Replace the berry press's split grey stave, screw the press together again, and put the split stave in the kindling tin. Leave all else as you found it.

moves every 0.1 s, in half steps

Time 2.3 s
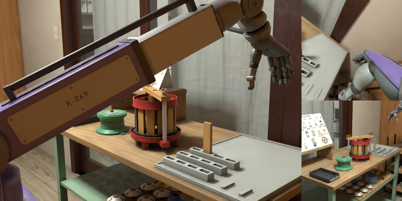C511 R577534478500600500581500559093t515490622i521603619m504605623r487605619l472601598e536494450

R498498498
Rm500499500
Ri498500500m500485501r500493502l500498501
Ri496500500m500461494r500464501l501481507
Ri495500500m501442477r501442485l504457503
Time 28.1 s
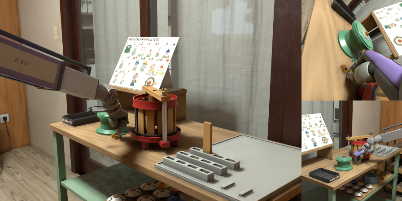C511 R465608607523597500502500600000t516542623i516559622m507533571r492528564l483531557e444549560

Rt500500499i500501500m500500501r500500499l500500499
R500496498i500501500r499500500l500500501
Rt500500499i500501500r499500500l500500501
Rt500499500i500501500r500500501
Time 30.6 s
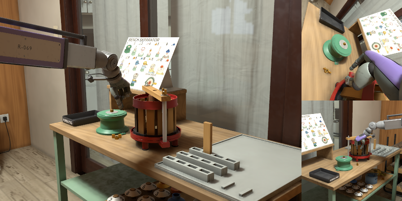C511 R469572604522597498506500600007t515529622i515566623m506537587r492531578l481532571e446518555

R551394450500516500500
R565412438500520500500
R576430428500524502500
R583446422500526500500
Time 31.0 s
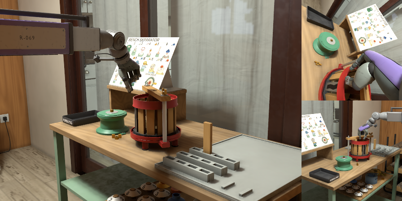C511 R481554593521598496519500598007t515529622i515566623m506537587r492531578l481532571e453503547

R588454417500528500500
R590456413500530500500
R590458413500530500500
R586462417500528500500
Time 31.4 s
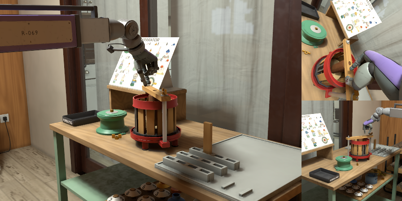C511 R499545576519598492538500593007t515529622i515566623m506537587r492531578l481532571e464496535

R581468422500526500500
R565484438498520500500
R544500459498514500500
R523512479500508500500
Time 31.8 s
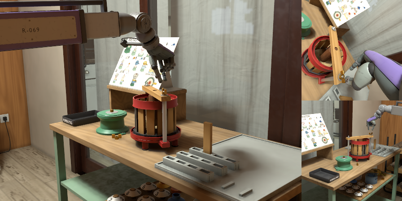C511 R512542564517598489551500586007t515529622i515566623m506537587r492531578l481532571e473493528

R508514489500504498500
R501510496
hold
hold
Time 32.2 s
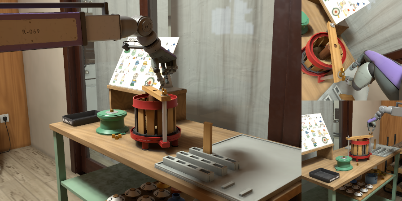C511 R513544563518598489552500585007t515529622i515566623m506537587r492531578l481532571e473495527

hold
R498512500500508500500
R496524499500514500500
R496530499500512500500
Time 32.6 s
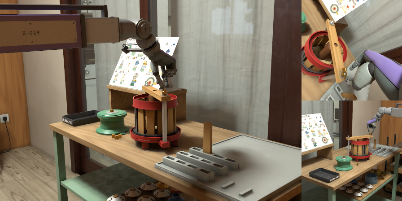C511 R513547563517598488557500582007t515529622i515566623m506537587r492531578l481532571e472497528

R498526498500498500500
R498518498500458500500
R497508496500416500500
R499500494500390500500
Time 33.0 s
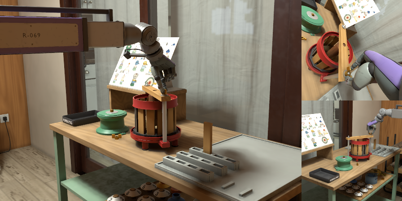C511 R512551563520598494525501597008t515529622i515567623m506537587r492531578l481532571e476501525

R501496494502384500500
R501496494502382502500
R503496494502390502500
R503496496502426502500t499500500
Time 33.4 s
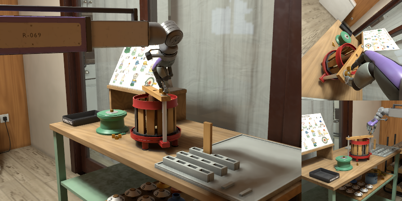C511 R513551563519598510452501588008t516529622i515567623m506537587r492531578l481532571e496500522

hold
R498496498
Rt497500499
hold
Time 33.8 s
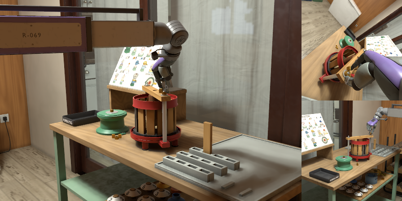C511 R513551563518598511447500585008t516529622i515567623m506537587r492531578l481532571e500500523

Rt497496499i500503500
R498496502t497492500i500508500
R496494503t498490500i500509500
R495496505i500505500
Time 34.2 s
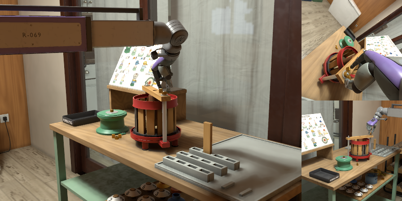C511 R512550564517598511447500585020t514520622i515574623m506537587r492531578l481532571e500500524

R496498503t499495500
R496498503t501500500
R503498510t501502500
R517498524t502503500
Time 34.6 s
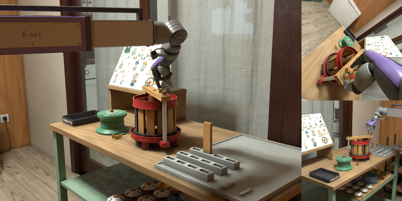C511 R512550565517598511447500585023t515517622i515574623m506537587r492531578l481532571e499500525

R517498537t500504500
R498498546t499505500
R471498536
R451496520t498506500
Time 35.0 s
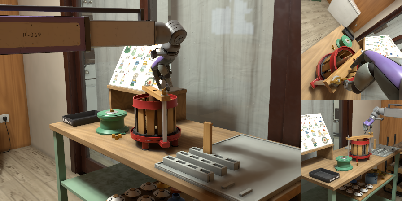C511 R511550573517598511447500585022t514518622i515574623m506537587r492531578l481532571e500500532

R448496493
R456496468t501506499
R476498452t504505499
R502498444
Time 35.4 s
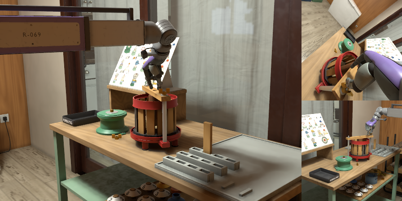C511 R504550568518598511446500584013t512527621i515574623m506537587r492531578l481532571e492500528

R528500455t506498501
R548500474t505495501
R552500501t503492502
R545498526t500491502
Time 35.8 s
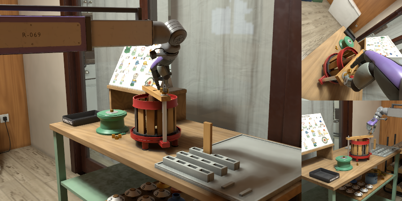C511 R512550564517598511447500585016t521525622i515574623m506537587r492531578l481532571e499500524

R522498543t497492501
R495498552t495495500
R470498542t494499500
R453496522t494502500
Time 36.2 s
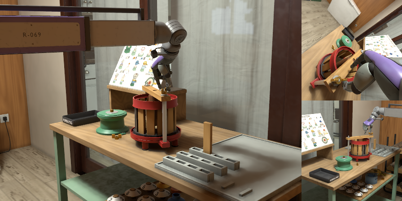C511 R511550573517598511447500585027t515514623i515574623m506537587r492531578l481532571e500500532

R448496495t496506499
R454496470t500508499
R472496452t504509499
R500498443t508506500
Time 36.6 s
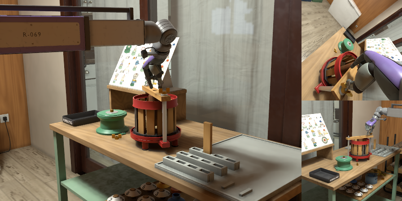C511 R504549568518598511446500584016t510525621i515574623m506537587r492531578l481532571e492499528

R527500453t508501500
R548500470t507497501
R553500497t504494502
R547498525t501492502
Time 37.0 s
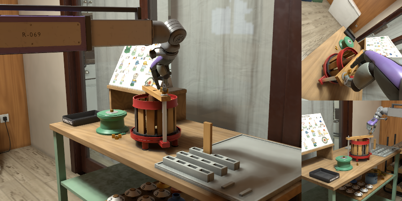C511 R512550564517598511447500585015t521526621i515574623m506537587r492531578l481532571e499500524

R524498544t497492502
R499498550t495494501
R472498541t494498500
R453498522t495502499
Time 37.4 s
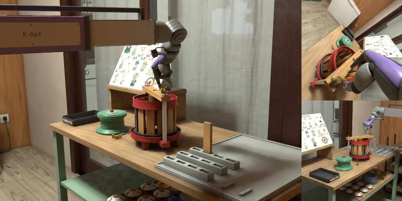C511 R511550573517598511447500585027t516514623i515574623m506537587r492531578l481532571e500499532

R448498497t496505499
R453496472t499507499
R472496454t503508499
R496496443t507506500
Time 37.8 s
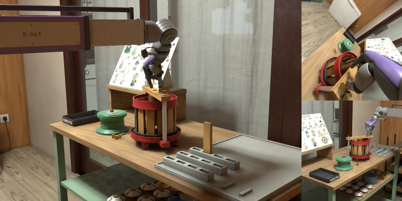C511 R504549568518598511446500584016t509524621i515574623m506537587r492531578l481532571e492499528

R525500451500500500500t509502500
R547500468t508497501
R553500497t505494501
R547498523t501492502
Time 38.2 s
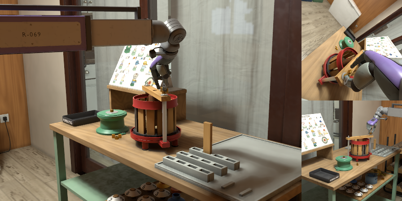C511 R512549564518598511446500584015t521526621i515574623m506537587r492531578l481532571e498499524

R527498542t497492502
R501498551t495494501
R474498543t494498500
R454498524t494502500
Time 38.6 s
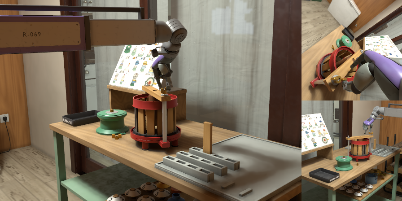C511 R511549573518598511446500584027t516514623i515574623m506537587r492531578l481532571e500499532

R448498497t496505500
R453496472t499508499
R472496454t503508499
R495498445t507506499
